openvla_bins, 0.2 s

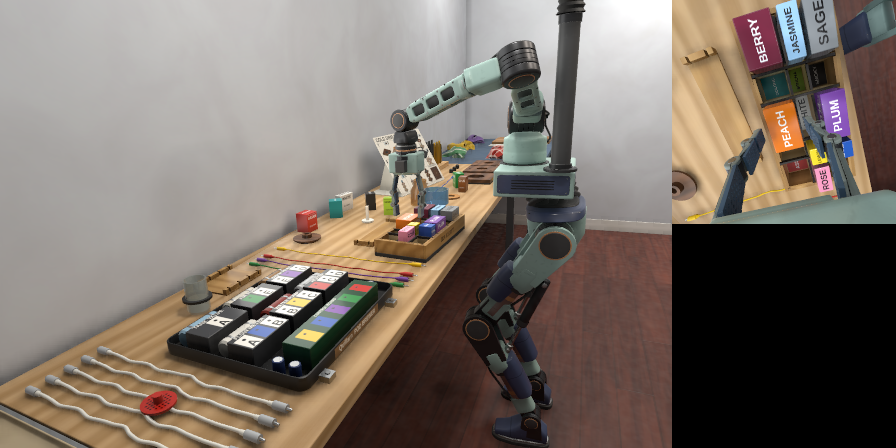R 229 -44 1435, 8 96 27, 84 8 -54, 70. Base. Camera 1235, -7 -96 -28

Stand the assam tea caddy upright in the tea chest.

118 115 130 129 117 124 141 128 128 128
